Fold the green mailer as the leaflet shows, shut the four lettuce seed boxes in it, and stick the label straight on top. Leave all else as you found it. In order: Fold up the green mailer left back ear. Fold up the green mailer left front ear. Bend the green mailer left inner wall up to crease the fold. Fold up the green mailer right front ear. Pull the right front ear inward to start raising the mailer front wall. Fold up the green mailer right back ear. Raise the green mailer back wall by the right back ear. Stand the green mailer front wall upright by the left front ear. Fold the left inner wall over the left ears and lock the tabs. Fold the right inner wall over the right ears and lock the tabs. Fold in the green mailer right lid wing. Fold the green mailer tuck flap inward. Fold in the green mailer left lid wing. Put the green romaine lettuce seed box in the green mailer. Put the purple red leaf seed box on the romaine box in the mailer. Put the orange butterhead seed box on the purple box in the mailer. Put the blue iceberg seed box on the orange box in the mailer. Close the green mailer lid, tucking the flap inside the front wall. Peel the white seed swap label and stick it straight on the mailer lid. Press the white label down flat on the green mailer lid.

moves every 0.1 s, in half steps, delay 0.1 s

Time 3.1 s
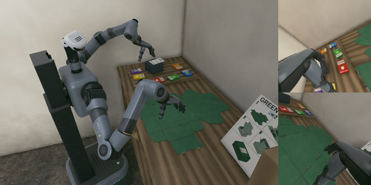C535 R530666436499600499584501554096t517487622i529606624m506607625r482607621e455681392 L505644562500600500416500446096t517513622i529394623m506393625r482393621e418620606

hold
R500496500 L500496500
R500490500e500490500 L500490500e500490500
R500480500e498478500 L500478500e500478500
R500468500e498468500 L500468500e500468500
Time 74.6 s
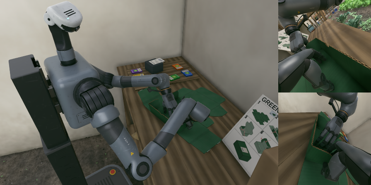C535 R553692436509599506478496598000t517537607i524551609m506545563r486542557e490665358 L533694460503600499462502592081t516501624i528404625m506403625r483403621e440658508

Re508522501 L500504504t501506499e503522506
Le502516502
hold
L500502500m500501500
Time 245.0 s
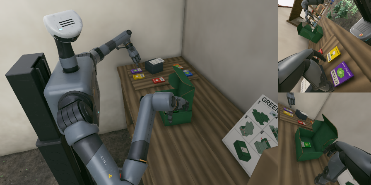C535 R534657422510599514557483580078t517499624i528594625m506594625r483595621e476654326 L483677605529595510458503591051t516500624i528409625m506456575r487460567e419630549

hold
hold
L498538504498496500500
L497570508498494498500
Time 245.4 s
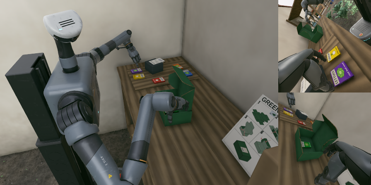C535 R534657422510599514557483580078t517499624i528594625m506594625r483595621e476654326 L483680606529595510457504590051t516500624i528409625m506456575r487460567e420631549

L499570506498494498500
L500550504
L500534500
L498524498
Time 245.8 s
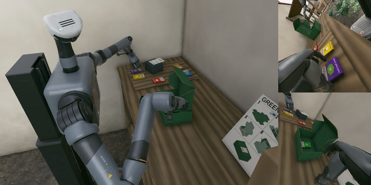C535 R534657423510599514557483580078t517499624i528594625m506594625r483595621e476655326 L483691607529595509455505589051t516500624i528409625m506456575r487460567e423634548

L500512500
L500506500
hold
Li500499500
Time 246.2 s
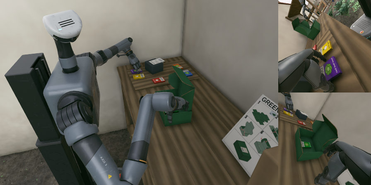C535 R534657422510599514557483580078t517499624i528594625m506594625r483595621e476654326 L483693607529595510455505589051t516500624i528409625m506456575r487460567e424634548

Lt501498500i500502500
L502502500t501496500i500504500
L502500500
Lt500495500i499505500
Lt500495500i500505500
L498500502t500495500
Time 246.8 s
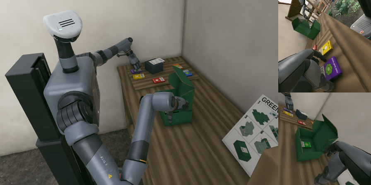C535 R534657422510599514557483580078t517499624i528594625m506594625r483595621e476655326 L484693606529595510455505589044t517495624i527412625m506456575r487460567e424635548

Lt500496500i500505500
L498500500t500496500i500505500
Li500505500
Lt500497500i500505500
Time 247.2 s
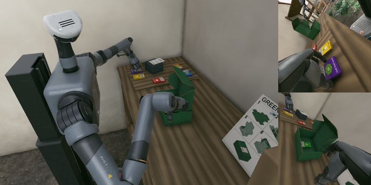C535 R534657422510599514557483580078t517499624i528594625m506594625r483595621e476654326 L483693607529595510455505589038t517490624i527417625m506456575r487460567e424635548

Li500505500
Lt500502500i500501500
Lt500498500i500504500m500500499r500500499
Lt500494500i499506500m500500497r500500497
Li499507500
L500498502i499507499m500500497r500500497
L500490502t501495500i500508499m500500497r500500497
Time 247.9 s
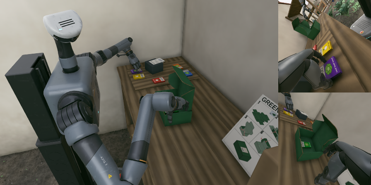C535 R534657422510599514557483580078t517499624i528594625m506594625r483595621e476654326 L483693606529595510455505589035t516489624i527419625m506456573r487460565e424635548

L500470500t501494500m500500497r500500497
L500424498m500500497r500500497
L503382492m500500497r500500497e463460513
L511376467500502500500
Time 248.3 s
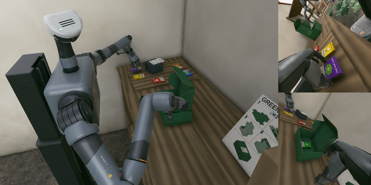C535 R534657423510599514557483580078t517499624i528594625m506594625r483595621e476654326 L483681607529595510454505589035t516490624i527420625m506456568r487460560e419630549

L520398434500504500500m500500497r500499498
L529442399500506500500
L537480376498508500500
L538500364498508500500
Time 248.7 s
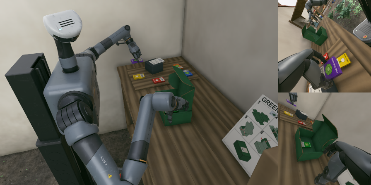C535 R534657422510599514557483580078t517499624i528594625m506594625r483595621e476654326 L488663591529595510457503590035t516490624i527420625m506456565r487459558e406631547

L538502364498506500500e460528480
L537502362498506498500e472522484
L538502364498508498500e483518488
L538502364498508500500
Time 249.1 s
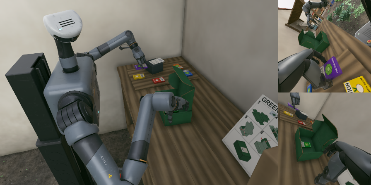C535 R534657422510599514557483580078t517499624i528594625m506594625r483595621e476654326 L496663561529595509462503592035t516490624i527420625m506456565r487459558e399636544

L540502364500508500500
L540502364500506498500
L540500364498506498500
L538500364498506498500e531494511
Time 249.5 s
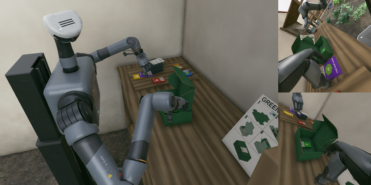C535 R534657422510599514557483580078t517499624i528594625m506594625r483595621e476654326 L504663536529595508466503594035t516490624i527420625m506456565r487459558e400637543

L538500366500506498500
L538502364
L540502364498502498500
L550504371
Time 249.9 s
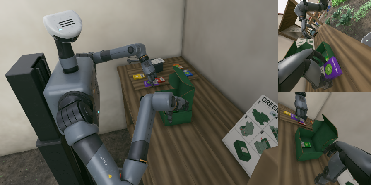C535 R534657422510599514557483580078t517499624i528594625m506594625r483595621e476655326 L512664503529596507469502595035t516490624i527420625m506456565r487459558e413634547

L565508381e610516496
L589512399e627536478
L603514418
L572508449
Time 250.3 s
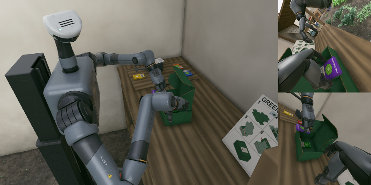C535 R534657422510599514557483580078t517499624i528594625m506594625r483595621e476655326 L528666480528596506470503595035t516490624i527420625m506456565r487459558e438640544

L528502479
hold
L498498502
L500500502500500498500
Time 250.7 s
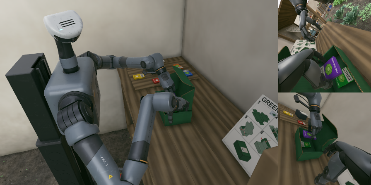C535 R534657422510599514557483580078t517499624i528594625m506594625r483595621e476655326 L534666475529596506470503595035t516490624i527420625m506456565r487459558e442641542

hold
L510518501
L521550506
L525574506
